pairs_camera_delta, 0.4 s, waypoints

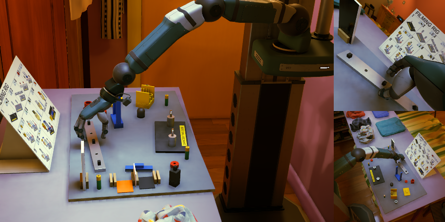R -247 85 1621, -1 91 41, -96 10 -25, 49, tips 15 14 125, 21 79 126, 4 79 125. Base. Camera 885, 4 -89 -46

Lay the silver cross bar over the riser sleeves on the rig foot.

position x=-1 y=+23 z=+13 rotation rx=-0.6 ry=+0.3 rz=+0.5 grip=-1 thumb thumb_x=+0 thumb_y=-1 thumb_z=+0 index index_x=+0 index_y=+0 index_z=+0 middle middle_x=-1 middle_y=+0 middle_z=+0 | base forward=+0 left=+0 turn_left=+0.0
